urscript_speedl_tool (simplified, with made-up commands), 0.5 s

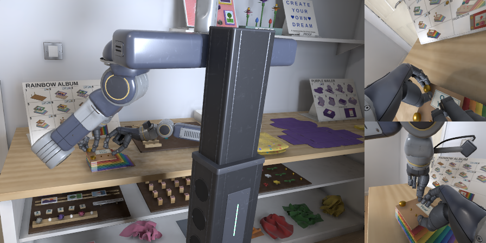R -256 487 1111, -61 74 -30, -76 -43 48, 29, tips 15 25 124, 23 69 125, 6 69 125, -10 40 66, -22 39 60. L -343 492 1118, 0 100 0, 97 0 -24, 17, tips 16 -30 125, 24 -61 125, 6 -63 125, -10 -40 66, -21 -39 59. Base. Camera 556, 2 30 95, 100 -6 0

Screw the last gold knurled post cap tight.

right: speedl(in_tool([0.000, 0.000, -0.001, 0.00, 0.00, 0.00]), a=5)
right: rq_move(145)
right: set_thumb([0.001, 0.000, 0.002])
right: set_index([0.000, 0.000, 0.000])
right: set_middle([0.000, 0.000, 0.000])
right: set_ring([0.000, 0.000, 0.000])
right: set_little([0.000, 0.000, 0.000])
left: speedl(in_tool([0.000, 0.000, 0.001, 0.00, -0.01, 0.97]), a=5)
left: rq_move(255)
left: set_thumb([0.001, -0.022, -0.008])
left: set_index([-0.002, 0.011, -0.003])
left: set_middle([-0.001, 0.008, -0.005])
left: set_ring([0.000, 0.000, -0.005])
left: set_little([0.002, 0.000, -0.006])
set_base([0.000, 0.000, 0.000])
